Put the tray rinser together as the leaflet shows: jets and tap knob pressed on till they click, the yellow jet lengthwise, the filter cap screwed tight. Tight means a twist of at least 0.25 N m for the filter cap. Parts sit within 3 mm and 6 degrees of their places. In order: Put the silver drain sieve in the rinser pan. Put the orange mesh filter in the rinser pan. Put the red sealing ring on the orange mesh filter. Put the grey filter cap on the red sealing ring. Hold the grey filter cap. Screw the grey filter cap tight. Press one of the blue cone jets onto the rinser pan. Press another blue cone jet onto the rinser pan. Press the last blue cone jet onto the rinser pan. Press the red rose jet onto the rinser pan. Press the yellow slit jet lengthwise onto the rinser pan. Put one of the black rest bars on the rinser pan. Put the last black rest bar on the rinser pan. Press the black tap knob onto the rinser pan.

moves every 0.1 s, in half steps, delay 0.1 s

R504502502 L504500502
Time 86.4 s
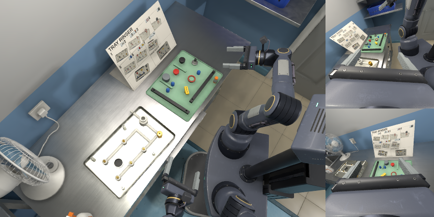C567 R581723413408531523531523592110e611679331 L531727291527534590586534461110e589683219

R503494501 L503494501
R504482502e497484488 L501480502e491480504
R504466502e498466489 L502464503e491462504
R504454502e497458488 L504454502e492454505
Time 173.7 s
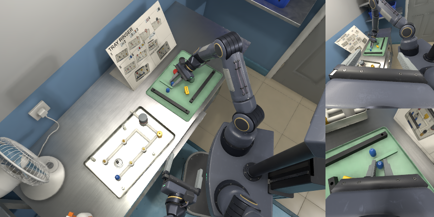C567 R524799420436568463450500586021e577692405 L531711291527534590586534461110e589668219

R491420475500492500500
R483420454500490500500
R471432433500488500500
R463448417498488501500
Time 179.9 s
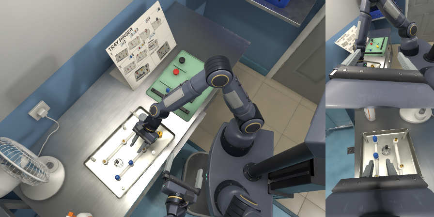C567 R479776321451568445425500566036e561680367 L531711291527533590586534461110e589668219

R551496602499510498500e541486531
R551500602499510498500e536488527
R549502602500510500500e534492528
R549502602500508500500
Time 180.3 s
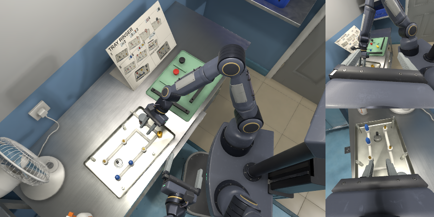C567 R490774343447568449431500572036e572676376 L531711291527533590586534461110e589668219

R549502602500508500500
R549502602502510499500
R549502602502510499500
R550500601500510500500
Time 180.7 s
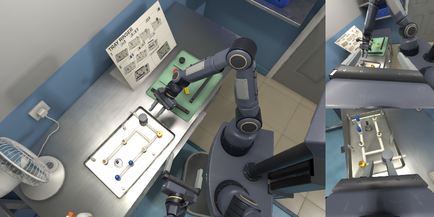C567 R500775365443568453436500577036e582674382 L531711291527533590586534461110e589668219

R550502601500508500500
R550502604500508500500
R550504604500510500500
R546508598500510500500
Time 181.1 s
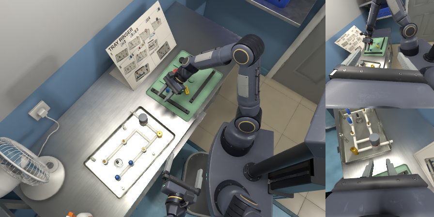C567 R510775387440568457441500581036e588674386 L531711291527533590586534461110e589668219

R544516595499510498500
R541530586499508498500
R536544572500506500500
R524552549
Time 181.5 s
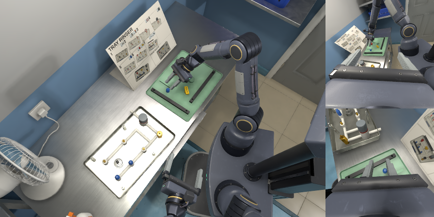C567 R519779406438568461447500585036e587677391 L531711291527534590586534461110e589668219

R516552528500502500500
R508534512502502499500
hold
hold
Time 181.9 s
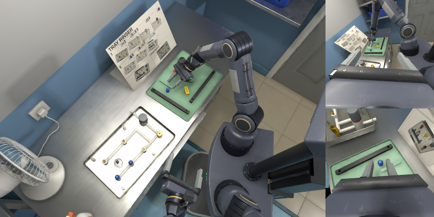C567 R522788412438569462448500586036e582683398 L531711291527534590586534461110e589668219

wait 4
R501502502
hold
hold
hold
R492514495
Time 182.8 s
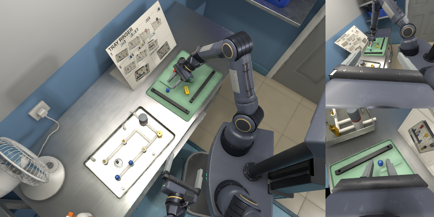C567 R521788412438569462448500586036e582683397 L531711291527534590586534461110e589668219

R482526490
R482536490
R488538493
R496534498
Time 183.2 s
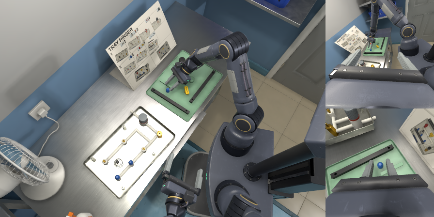C567 R518793410438569462448500586036e579686399 L531711291527534590586534461110e589668219

R500530500498500501464
R503520501
R501508502
hold
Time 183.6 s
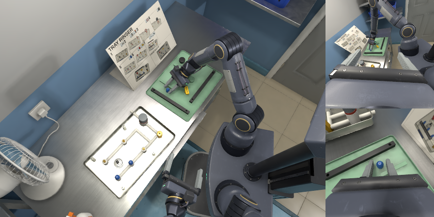C567 R517799409438568462448500586036e576690402 L531711291527534590586534461110e589668219

hold
hold
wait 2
R503474498500498500500
R501446490500492500500
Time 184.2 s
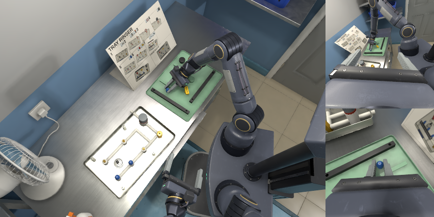C567 R517799409438568462448500586021e576690402 L531711291527534590586534461110e589668219

R492434465500484500500
R482438438500476500500
R473452417500474500500e495472458
R469470411500476500500
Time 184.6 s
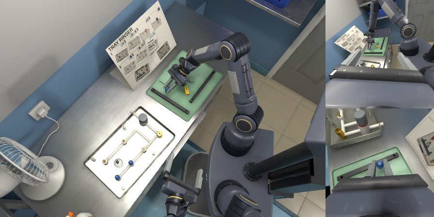C567 R515786401442568455439500579021e580682395 L531711291527533590586534461110e589668219

R468484406498476501500
R468490402498476501500
R468496402500480500500
R467498400500480500500
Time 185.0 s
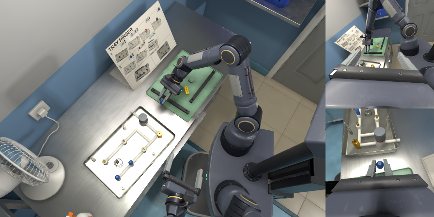C567 R508781381451568446426500567021e578679389 L531711291527534590586534461110e589668219

R468500402498480501500
R468500402498480501500
R468500402500480500500
R466500403501480502500
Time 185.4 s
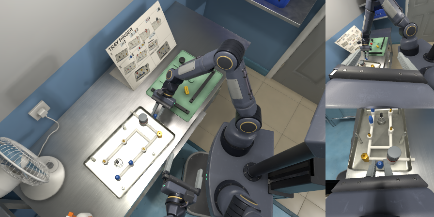C567 R500781359460568439416501555021e571679384 L531711291527534590586534461110e589668219

R468500406501480502500
R470502405498480501500
R472504411498482501500
R473508417500484500500
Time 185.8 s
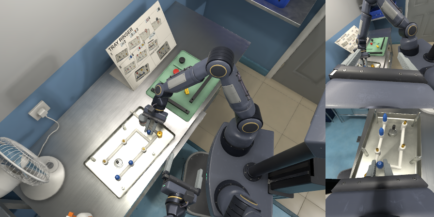C567 R493782337470568434409500541021e563682377 L531711291527534590586534461110e589668219

R478512433500486500500
R486516452498490501500
R494512475
hold
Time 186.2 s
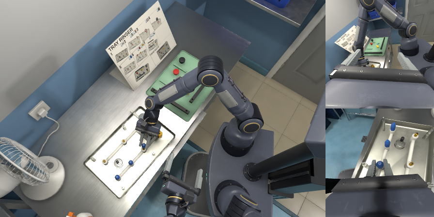C567 R487784322477568430405500531021e554686370 L531711291527534590586534461110e589668219

R503500501
hold
hold
R504508502
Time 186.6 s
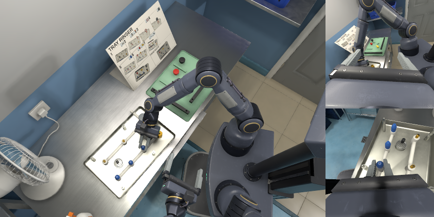C567 R487785321477568430405500531021e554686370 L531711291527534590586534461110e589668219

R504516502
R504518502e482514487
R504518502e482514487
R503518501e481516493
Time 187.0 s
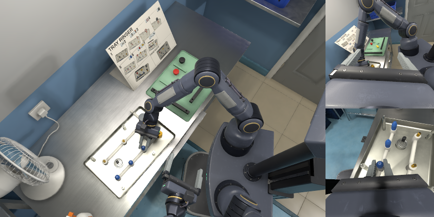C567 R487787321477568430405500531021e552688370 L531711291527534590586534461110e589668219

R503522501
R503524501
R503526501502500499500
R504510502
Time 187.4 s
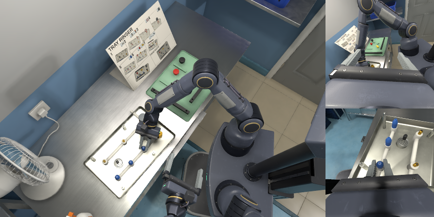C567 R487790321477567430405500531021e551689370 L531711291527534590586534461110e589668219

R504500502
R504498502
hold
hold
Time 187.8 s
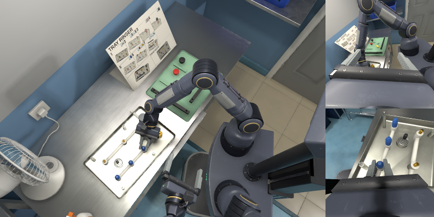C567 R487790321478568430405500531021e551689370 L531712291527533590586534461110e589668219

hold
R503498501500500500512
hold
hold
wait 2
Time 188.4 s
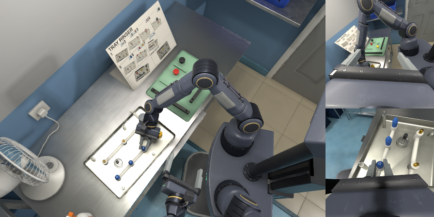C567 R487790321478568430405500531025e551689370 L531711291527534590586534461110e589668219

hold
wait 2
R507482515500506500500
R513466532500512500517
R526468562498522501500
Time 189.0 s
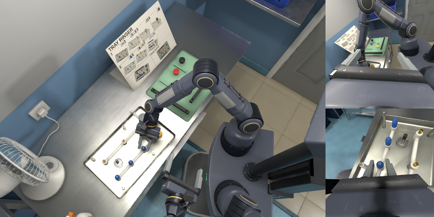C567 R487789322476568431405500533033e552688370 L531712291527533590586534461110e589668219

R536484589498530501500
R541492602500534500500
R543496603500534500500
R541498602498532501500
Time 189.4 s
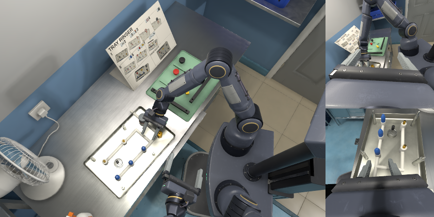C567 R494784339462568437414500551050e564681378 L531711291527533590586534461110e589668219

R540500600498530501500
R543502603500530500500
R543502601500530500500
R544502602500532500500
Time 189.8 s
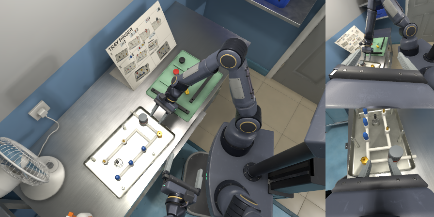C567 R502783361448567447429500570050e576678386 L531711291527533590586534461110e589668219

R544502602500530500500
R541500602498530501500
R541502602498530501500
R544502605500532500500
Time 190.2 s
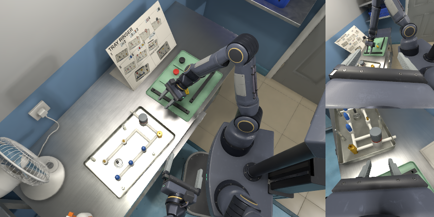C567 R511783383437567460447500585050e585677390 L531711291527533590586534461110e589668219

R546502606500532500500
R546500606501532502500
R544502605501532502500
R543502603500530500500
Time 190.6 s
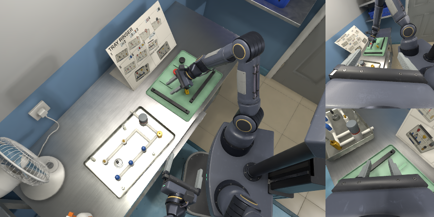C567 R521783406429566477469500595050e590677392 L531711291527533590586534461110e589668219

R543504601500530500500
R544506598499530503500
R542510592501528502500e489514516
R534516576500522500500
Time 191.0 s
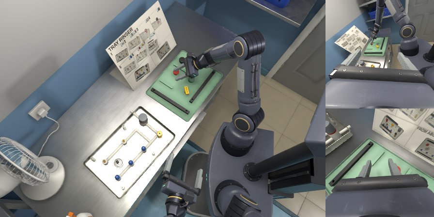C567 R529784427425566493491500600050e592679396 L531711291527533590586534461110e589668219

R524520556500516500500
R515514531501510502500
hold
hold
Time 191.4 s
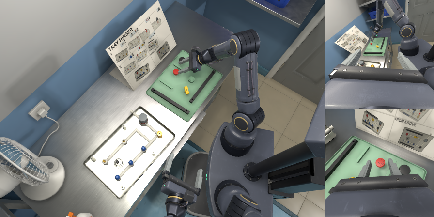C567 R535787440424565503504500600050e589682400 L531711291527534590586534461110e589668219

hold
R489514502
R478528502
R475536502
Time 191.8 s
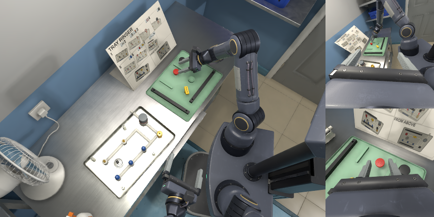C567 R534788439424565503504500600050e589683400 L531711291527533590586534461110e589668219

R482538502
R494536502
R499532503500500500460
R501520502500500500460
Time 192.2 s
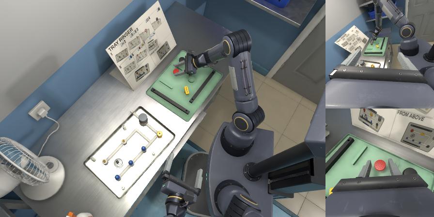C567 R529796439424565503504500600050e584688404 L531711291527534590586534461110e589668219

R503508501500500500460
hold
R504502502500500500460
R502502503500500500490
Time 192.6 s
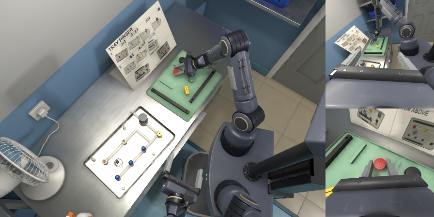C567 R529798439424565503504500600035e583690406 L531711291527534590586534461110e589668219

R501502502500500500490
R501502502500500500490
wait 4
R503472501
R502440499498498501500
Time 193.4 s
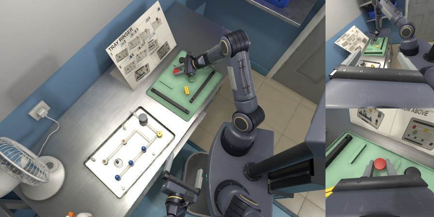C567 R529798440424565503504499600034e583690406 L531711291527534590586534461110e589668219

R496416491500490500500
R488408477500482500500
R473412458500478500500
R461432439500478500500
